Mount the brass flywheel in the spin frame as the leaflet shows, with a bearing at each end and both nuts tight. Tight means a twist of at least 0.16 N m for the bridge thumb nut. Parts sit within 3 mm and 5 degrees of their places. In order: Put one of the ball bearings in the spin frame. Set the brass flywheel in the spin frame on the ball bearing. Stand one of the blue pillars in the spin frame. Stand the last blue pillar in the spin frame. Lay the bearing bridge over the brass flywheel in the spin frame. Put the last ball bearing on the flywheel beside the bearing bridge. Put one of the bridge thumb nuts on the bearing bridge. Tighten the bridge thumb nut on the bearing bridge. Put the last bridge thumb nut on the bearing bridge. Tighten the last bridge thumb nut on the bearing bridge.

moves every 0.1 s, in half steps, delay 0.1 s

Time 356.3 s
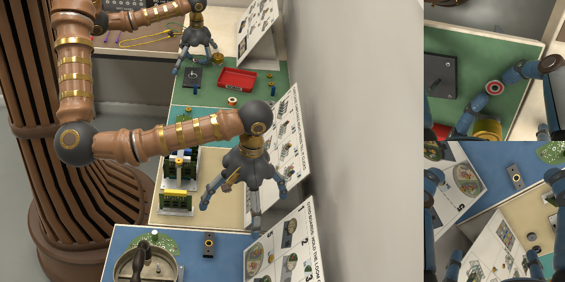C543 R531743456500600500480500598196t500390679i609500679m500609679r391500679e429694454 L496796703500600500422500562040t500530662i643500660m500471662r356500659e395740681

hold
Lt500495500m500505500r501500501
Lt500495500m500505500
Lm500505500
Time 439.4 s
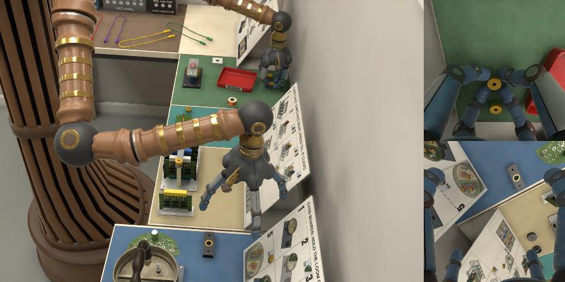C543 R531743456500600500480500598196t500390679i609500679m500609679r391500679e429694454 L576791660500600500427500431024t500520679i522500679m500477679r477500679e480696693

Lt500499500i495500500m500505500r505500500
Lt500501500i499500500m500499500r502500500
Lt500496498i495500497m500505497r504500497
Lt500492496i491500495m500509495r508500495
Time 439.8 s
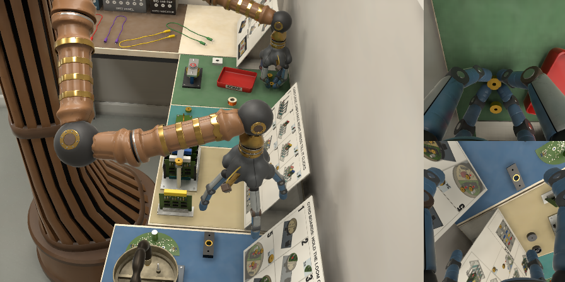C543 R531743456500600500480500598196t500390679i609500679m500609679r391500679e429694454 L576791660500600500427500431022t500520679i520500680m500478680r479500680e480696693

Lt500491496i489500494m500511495r510500495
L498486502r510500495
L498462502m500510495e505486512
L492436501r509501495e501484528
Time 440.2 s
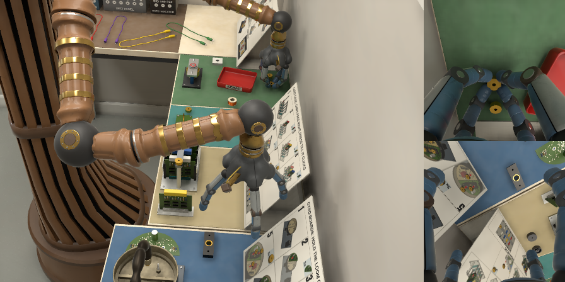C543 R532743456500600500480500598196t500390679i609500679m500609679r391500679e429694454 L576790661500600500427500431019t500517679i519500679m500479679r480499678e480695695

L482416500500496500500e491490535
L460414500500488500500e478504542
L432430500500478502500e460520547
L410454498498472502500e444540539
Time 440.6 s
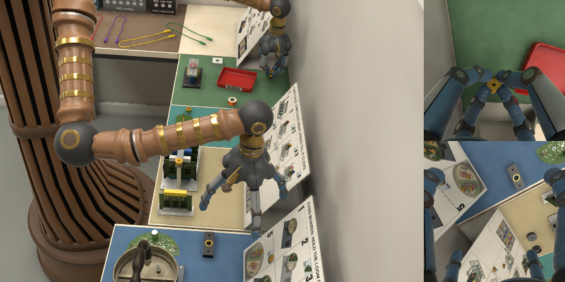C543 R531743456500600500480500598196t500390679i609500679m500609679r391500679e429694454 L570772661501600500432501427019t500518679i519500679m500479679r480500678e473697706

L400478497498468502500e433552528
L394494499500466502500e426558517
L392500498500464504500e423558509
L392502498500464504500i490498495e422558501
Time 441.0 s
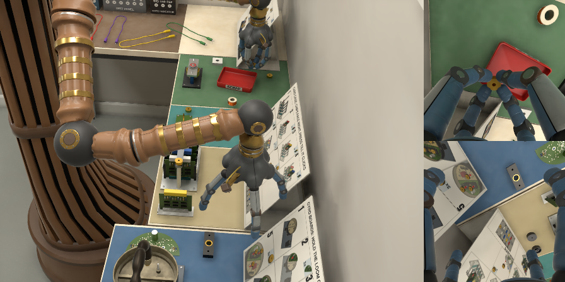C543 R531743456500600500480500598196t500390679i609500679m500609679r391500679e429694454 L549768660502600500452501412019t500518679i519501679m500479679r480500678e455710712

L392502498500466504500e418558493
L392502498500466504500e413556484
L392502498502466502500e418542493
L392502496502466502500e428520520
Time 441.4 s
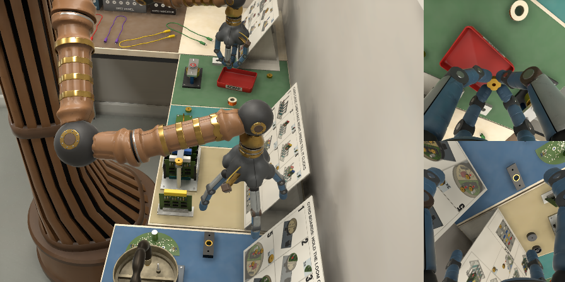C543 R531743456500600500480500598196t500390679i609500679m500609679r391500679e429694454 L529768659501600499473500404019t500518679i519500679m500479679r480500678e439720710

L394500499500464504500e440502543
L396502501500466504500e449486556
L400508499500468504500e456476564
L416514499500474504500e465478551
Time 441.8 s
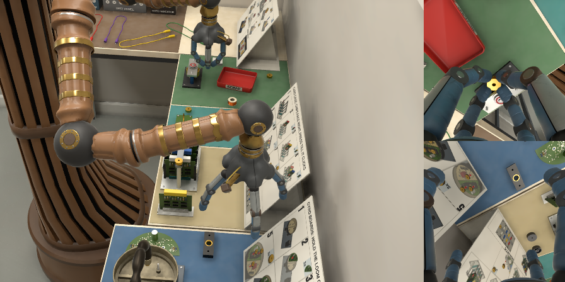C543 R531743456500600500480500598196t500390679i609500679m500609679r391500679e429694454 L503768658502600500502500400019t500518679i519500679m500479679r480500678e420721722

L442520501500482504500e472492524
L468518499500490504500
L486508499
hold
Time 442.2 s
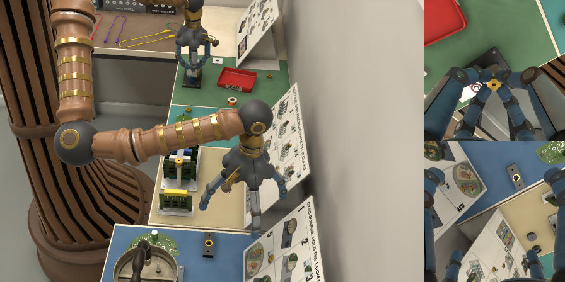C543 R531743456500600500480500598196t500390679i609500679m500609679r391500679e429694454 L493772658501600500514500401019t500518679i519500679m500479679r480500678e415720725

hold
hold
hold
L498504502
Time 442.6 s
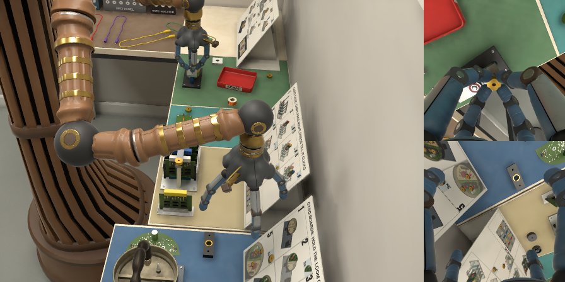C543 R531743456500600500480500598196t500390679i609500679m500609679r391500679e429694454 L493772658500600500514500401019t500518679i519500679m500479679r480500678e415720725

L498510500
L498512500
L498510502
L498510502i490500494r508501496
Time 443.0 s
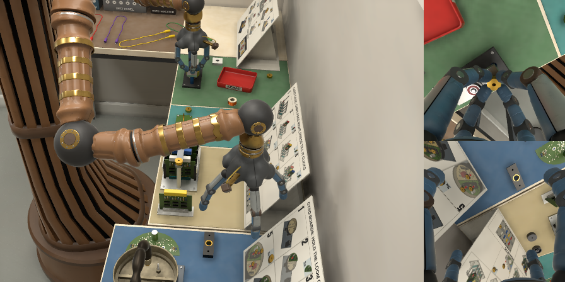C543 R531743456500600500480500598196t500390679i609500679m500609679r391500679e429694454 L493774657500600500514500401019t500518679i519500679m500479679r480500678e414720725

L498508502
L498504502
hold
hold
L498500502498544500500i489499494m500511494r509501495
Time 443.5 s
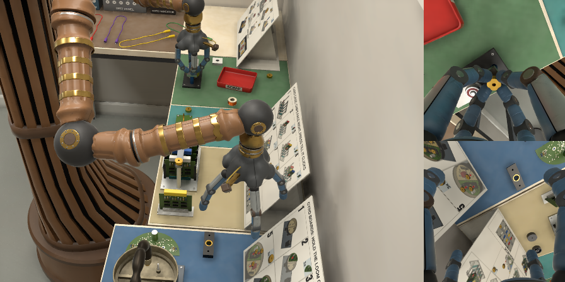C543 R531743456500600500480500598196t500390679i609500679m500609679r391500679e429694454 L493776657500600500514500401019t500518679i519500678m500480679r480500678e414721724

L498500502500588500500t500492495e551440561
L498500502500604500500m500512494
L498500502498606500500
L498500502498606500500e565422554
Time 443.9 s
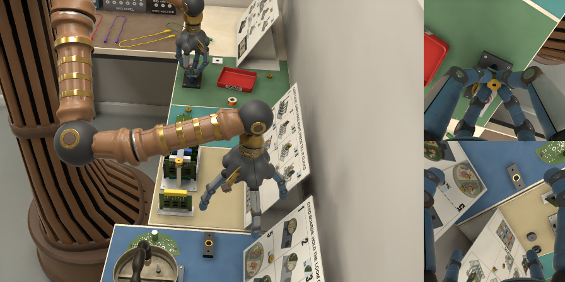C543 R531743456500600500480500598196t500390679i609500679m500609679r391500679e429694454 L493776657500600500444500417019t500518678i518500678m499480678r480501678e425707737

L498500502500606500500
L498500504500606500500
L500498502498606502500
L500500502498606502500e566418522
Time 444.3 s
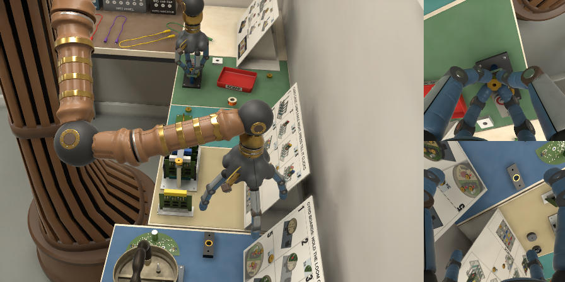C543 R531743456500600500480500598196t500390679i609500679m500609679r391500679e429694454 L492776657500600501404500473019t500518678i518500678m499480678r480501678e436694744

L500500502498606500500
L500498502498606500500i490500495m502511494r510498495
L500498502500606500500e564420502
L500500500500606500500
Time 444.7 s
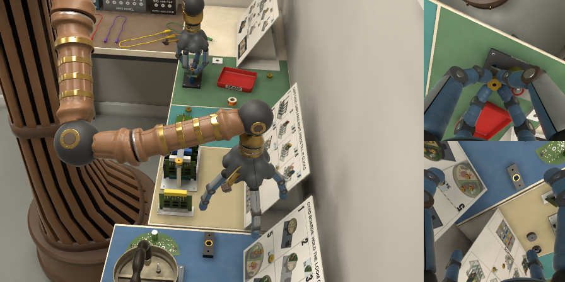C543 R531743456500600500480500598196t500390679i609500679m500609679r391500679e429694454 L492776658500600500414500551018t500518678i518500678m500480678r480500678e450676748

L500498500498606500500
L500498500498606500500e557424487
L500500500498606500500m500510495r509500496
L500498500500606500500
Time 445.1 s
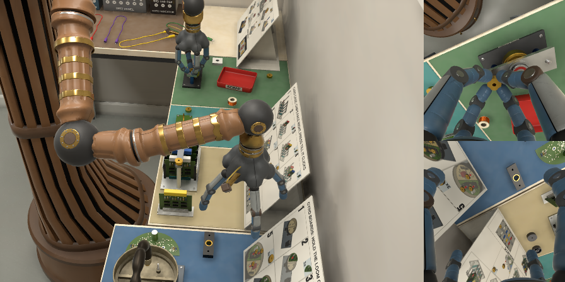C543 R531743456500600500480500598196t500390679i609500679m500609679r391500679e429694454 L493776658500600500487500599018t500518678i519501678m501480678r481500678e466656746

L498498498500606500500e559426465
L498498498498606500500
L498498498498606500500
L498498500500606500500
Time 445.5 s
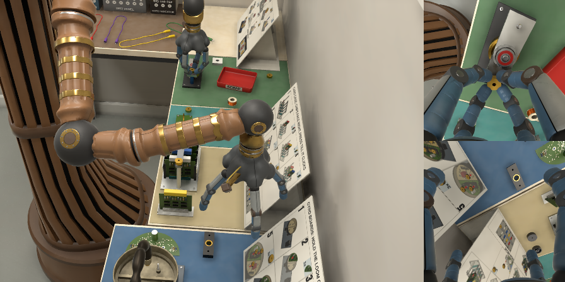C543 R532743456500600500480500598196t500390679i609500679m500609679r391500679e429694454 L493776658500600500562500578019t500518678i519501678m501480678r481500678e477641738

L498498500500604500500e553432443
L498498498500604500500
L498498500500604500500
L496498500500600502500
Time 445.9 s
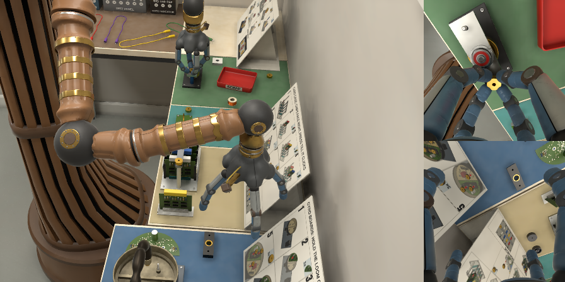C543 R531743456500600500480500598196t500390679i609500679m500609679r391500679e429694454 L493776658500600500600500509019t500518678i519501678m501480678r481500678e488627726

L496498500500596502500e531458449
L496498500498596500500e514480473
L496498500498596500500m499510495r508501496e505494490
L496498502500594500500t500496498i495500498m499505498r504500498e503502494
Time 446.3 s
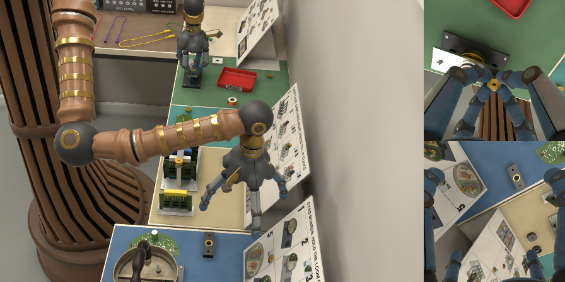C543 R532743456500600500480500598196t500390679i609500679m500609679r391500679e429694454 L493776658500600500585500447019t500518678i519501678m501480678r481500678e492621719

L496498502500594500500t500501500i501500500m500499500r499500500e500502500
L498498502500576500500e500502500
L498500502500538500500t500502500i502500500m500498500r498500500
L498500502t500502500i502500500m500498500r498500500
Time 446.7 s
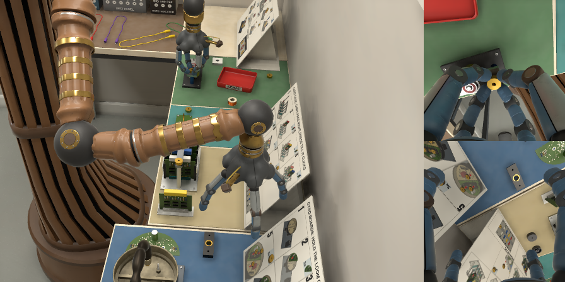C543 R531743456500600500480500598196t500390679i609500679m500609679r391500679e429694454 L493776658500600500538500407023t500520679i521500679m500478679r479500678e492621719

Lt500502500i502500500m500498500r498500500
hold
L498500502500480500500t500502500i501500500
L498500502500436500500t500502500i501500500r499500500
L496500502500404500500i501500500
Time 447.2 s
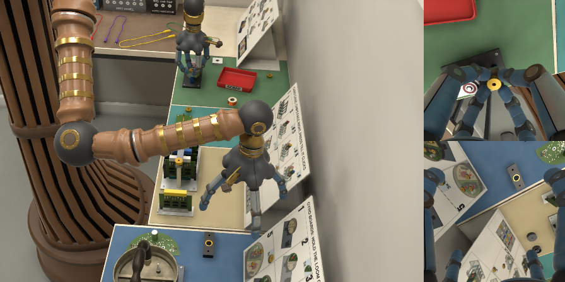C543 R531743456500600500480500598196t500390679i609500679m500609679r391500679e429694454 L493776658499600500549500413027t500523679i523500679m500476679r477500678e489624723

L496500502500394498500t500501500
L498500502500394498500r499500500
L498500500500394500500
L498500500500392500500
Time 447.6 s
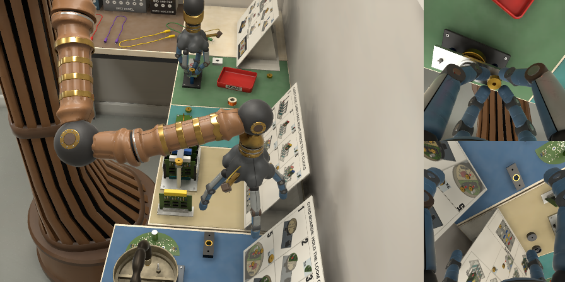C543 R531743456500600500480500598196t500390679i609500679m500609679r391500679e429694454 L493776658500600500597500476028t500524679i524500679m500476679r476500678e479639737

L498500500500392498500
L498500502500394498500
L496500502500394500500e449568530
L496500502500394500500
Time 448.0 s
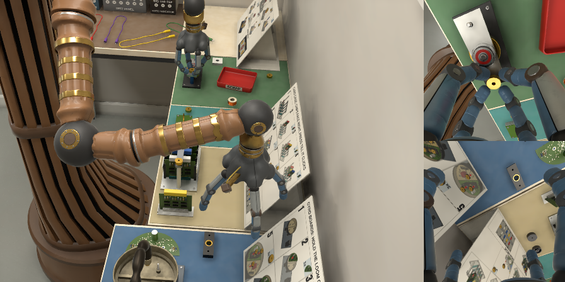C543 R531743456500600500480500598196t500390679i609500679m500609679r391500679e429694454 L493776658500600500589500546028t500524679i524500679m500476679r476500678e470650744

L498500500500394500500
L498500500500394500500
L498500502502394500500
L498500502502392500500e448574499
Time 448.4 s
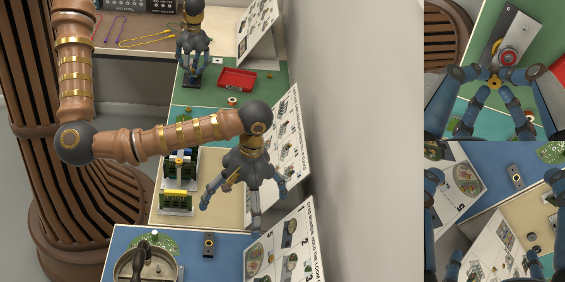C543 R531743456500600500480500598196t500390679i609500679m500609679r391500679e429694454 L493776658500600499527501596028t500524679i524500679m500476679r476500678e457667748

L498500500502392498500
L498500500500394498500
L498500502500394500500
L498500502500394500500
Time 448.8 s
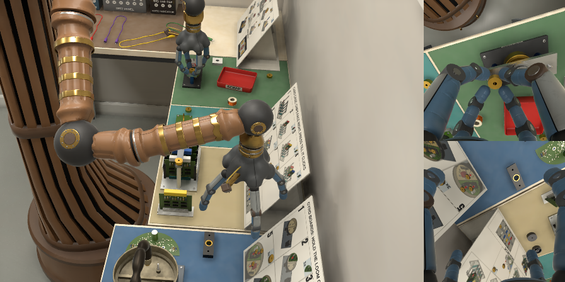C543 R531743456500600500480500598196t500390679i609500679m500609679r391500679e429694454 L493776658500600499439500579028t500524679i524500679m500476679r476500678e440688746

L496500500502394500500e445576469
L498500500502394500500
L498500500502394498500
L498500502502394498500
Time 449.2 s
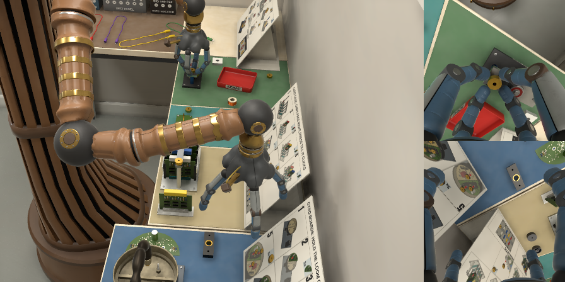C543 R531743456500600500480500598196t500390679i609500679m500609679r391500679e429694454 L493776658499600499400499509028t500524679i524500679m500476679r476500678e426706738

L498500502500392500500
L496500500500392500500e446570433
L498500500502394500500
L498500500502394500500
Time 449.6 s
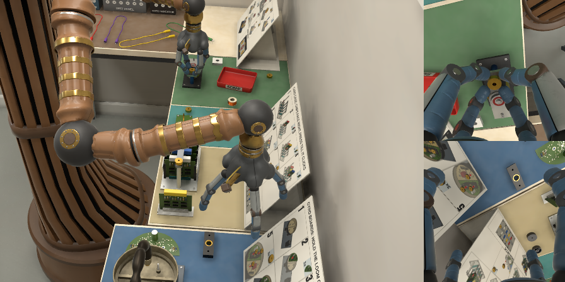C543 R531743456500600500480500598196t500390679i609500679m500609679r391500679e429694454 L493776658500600499426499433028t500524679i524500679m500476679r476500678e413721723

L498500500502394500500
L498500502502394500500t500495500i495500500m500505500r504500500
L498500502502394500500
L496500500504414498500t500495500i495500500
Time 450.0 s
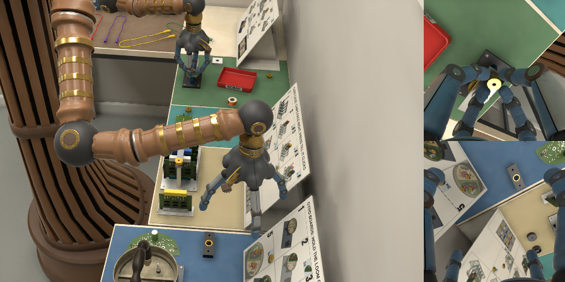C543 R531743456500600500480500598196t500390679i609500679m500609679r391500679e429694454 L493776658499600498499498400025t500522679i522500679m500478679r477500679e403733703

L498498500504458498500t500495500i495500500r504500500
Lt500500499i499499500m499500500r505500501
L498500502t500498499i497499498m499504498r502500499
L498500502500500500500t500496497i493499496m499509496r506500496
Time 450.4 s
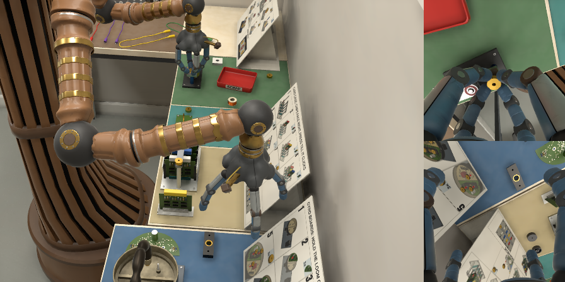C543 R531743456500600500480500598196t500390679i609500679m500609679r391500679e429694454 L493776658500600500528500404022t500519679i520500680m501478680r479500680e401735698

L498500502500520500500t500493497i490500495m500511495r508500494
L496500502500564500500m500510495e525476558
L496500502500598500500r509499495
L498498502498608500500t500493497i490500495m501511495r509499495
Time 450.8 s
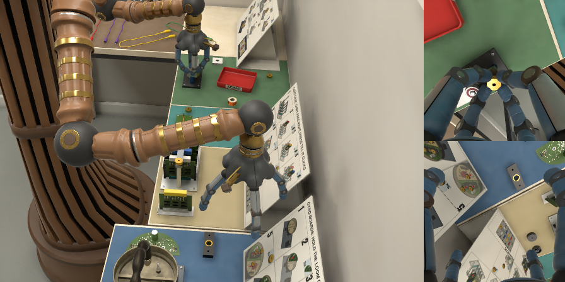C543 R531743456500600500480500598196t500390679i609500679m500609679r391500679e429694454 L493776658500600500507500400019t500518679i519500679m500480679r480501678e403733704

L498498502498608500500t500493496i489501494m501512494r510498494
L498498502498608500500t500492496i488501494r511498494
L498498502498608500500e559432584
L498498502498608500500i489501494
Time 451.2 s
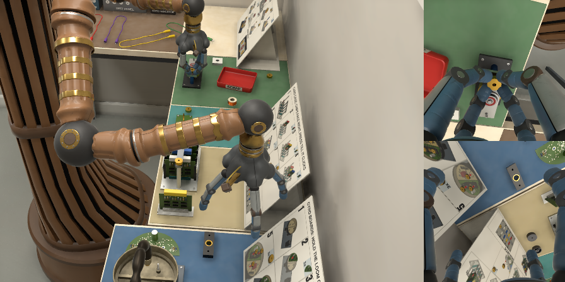C543 R531743456500600500480500598196t500390679i609500679m500609679r391500679e429694454 L493776657500600501431500427018t500518679i518500679m500480679r480501678e414721724

L498498502498608500500
L500498502498608502500
L500498502498608502500
L500498502498608500500e566416544
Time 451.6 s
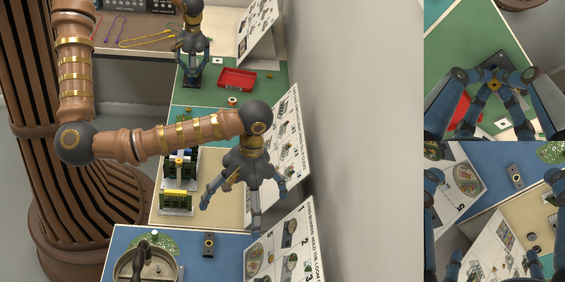C543 R531743456500600500480500598196t500390679i609500679m500609679r391500679e429694454 L493776658500600501400500501018t500518679i518500679m500480679r480501678e427705738

L500498502498608500500
L500498502498608500500
L500498500498608500500
L500498500498608500500
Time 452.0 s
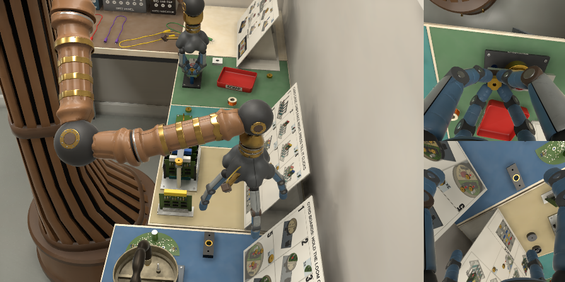C543 R531743456500600500480500598196t500390679i609500679m500609679r391500679e429694454 L493776658500600500441500581018t500519679i518501679m500481679r480501678e445683747

L500498500498608500500
L498498500498608500500e566416498
L498498500498608500500
L498498500498608500500
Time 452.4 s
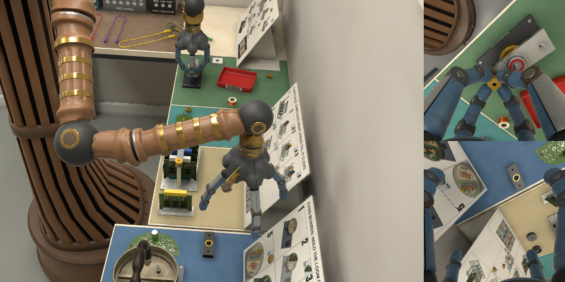C543 R531743456500600500480500598196t500390679i609500679m500609679r391500679e429694454 L493776658500600500509500600018t500519679i519501679m500481679r480501678e455670748

L498496500498608500500
L498498500500608500500
L498498500500608500500
L498496500498608500500i489501494m502511494
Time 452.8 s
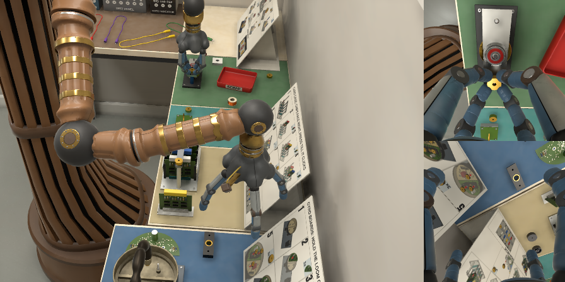C543 R531743456500600500480500598196t500390679i609500679m500609679r391500679e429694454 L493776658500600500579500561018t500519679i519501679m501481679r481501678e468653744

L498498500498606500500
L498498500500606500500e554428453
L498496500500606500500
L498496500500606502500
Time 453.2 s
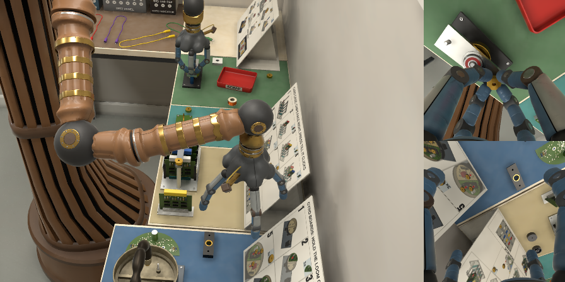C543 R531743456500600500480500598196t500390679i609500679m500609679r391500679e429694454 L493776658501600500596500473018t500518679i519501679m502480679r481500678e482634733

L498498502500608502500t500495498i493500497m500507497r506500498
L498498502498608500500t500499500i499500500m500501500r501500500
L498496502498586500500t500501500i501500500m500499500r499500500
L498498502500542500500t500502499i502501499m500499499r499500499
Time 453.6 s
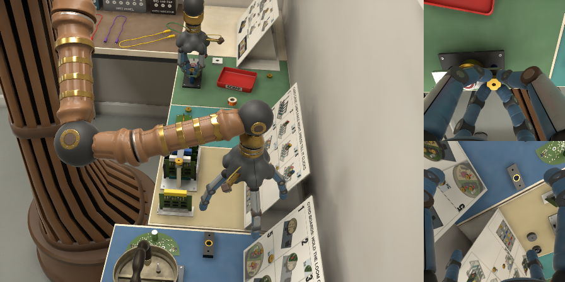C543 R531743456500600500480500598196t500390679i609500679m500609679r391500679e429694454 L493776657500600500554500416019t500518679i519501679m501479679r480500679e489625723

L498498502500510500500t500503499i502501499m501499499r498500499
L498498504t500503500i503501500m501498499r497500500
Lt500503500i503500500m501497499r497500500
Lt500503500m500498500
